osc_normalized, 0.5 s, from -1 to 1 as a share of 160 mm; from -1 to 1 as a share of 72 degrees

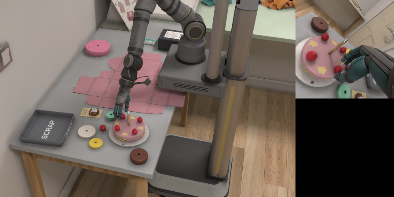R 269 414 77, 0 0 -100, 26 96 0, 34, tips 13 16 104, 18 62 105, 3 63 105. Base. Camera -126 1564 1120, 19 -76 -62, -97 -25 1

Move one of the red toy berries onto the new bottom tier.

[0.000, 0.006, -0.069, 0.000, 0.000, 0.000, 0.45, -0.001, 0.047, 0.002, 0.000, -0.053, 0.002, 0.000, -0.052, 0.001, 0.000, 0.000, 0.000]
